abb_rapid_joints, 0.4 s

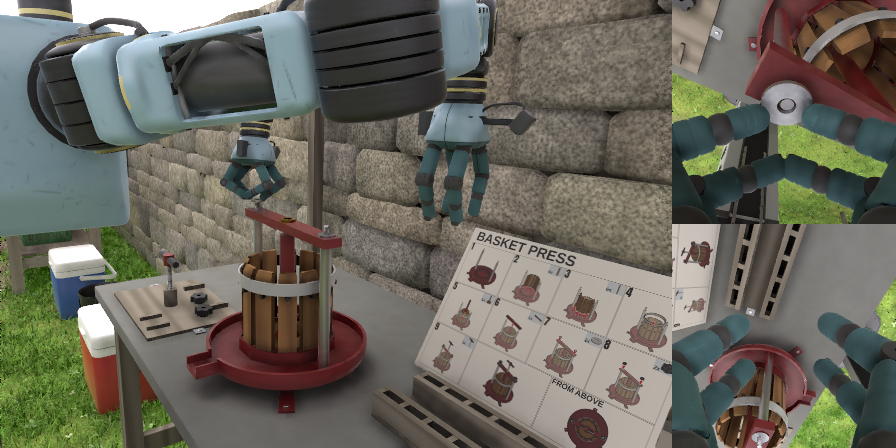R joints 104 66 -92 101 -82 100 15, 464 -327 371, 0 0 -100, -94 -34 0, 44, tips 18 -30 131, 19 30 131, -19 30 131, -19 -29 131. L joints 82 51 -78 113 -83 95 3, 405 152 301, -13 -11 -98, 50 -87 3, 17, tips 19 17 109, 19 -16 108, -19 -5 108, -19 6 108. Torso joints 733. Base. Camera -33 -768 493, 56 80 -22, 82 -57 3
T_ROB_R: MoveAbsJ [104.5,66.5,-91.6,101.2,-82.2,100.2,15.4], vmax, fine, tool0;
T_ROB_R: g_MoveTo 43.9;
T_ROB_R: Set_thumb [18.3,-29.9,130.9];
T_ROB_R: Set_index [18.6,30.2,131.3];
T_ROB_R: Set_middle [-18.6,29.9,130.6];
T_ROB_R: Set_ring [-18.6,-29.5,130.8];
T_ROB_L: MoveAbsJ [81.8,50.7,-77.5,113.3,-82.6,95.3,2.7], vmax, fine, tool0;
T_ROB_L: g_MoveTo 16.8;
T_ROB_L: Set_thumb [18.6,17.4,109.2];
T_ROB_L: Set_index [18.6,-15.6,108.3];
T_ROB_L: Set_middle [-18.6,-4.9,107.9];
T_ROB_L: Set_ring [-18.6,6.0,107.8];
Set_torso [733.3];
Set_base [0.0,0.0,0.0];

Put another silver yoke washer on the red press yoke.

T_ROB_R: g_MoveTo 44.1;
T_ROB_R: Set_thumb [18.3,-30.0,130.5];
T_ROB_R: Set_index [18.6,30.1,131.4];
T_ROB_R: Set_middle [-18.6,29.7,130.6];
T_ROB_R: Set_ring [-18.6,-29.5,130.5];
T_ROB_L: MoveAbsJ [80.2,50.7,-78.5,113.4,-84.4,93.7,2.4], vmax, fine, tool0;
T_ROB_L: g_MoveTo 1.9;
T_ROB_L: Set_thumb [18.7,11.7,106.2];
T_ROB_L: Set_index [18.6,-6.4,102.5];
T_ROB_L: Set_middle [-18.6,1.5,103.2];
T_ROB_L: Set_ring [-18.6,-0.8,103.1];
